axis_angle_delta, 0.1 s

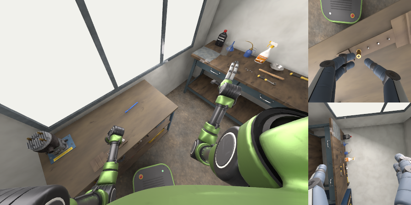R 548 -614 535, 77 -64 0, 0 0 100, 126, tips 0 -87 139, 12 86 140, -12 85 140. L 408 241 88, 0 0 -100, 1 100 0, 21, tips 0 20 146, 12 -19 147, -12 -19 147. Base. Camera 104 -17 1029, 56 -12 -82, -22 -98 0

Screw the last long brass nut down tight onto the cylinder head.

right position: -0.1 0.0 0.0; gripper: 12.6; thumb: 0.0 0.0 0.0; index: 0.0 0.1 -0.1; middle: 0.0 0.0 -0.1
left position: 0.0 0.1 -0.9; rotation: -0.11 -0.65 0.75 0.7; thumb: 0.0 0.0 0.0; index: 0.0 0.0 0.0; middle: 0.0 0.0 0.0
base: 0.0 0.0 0.0
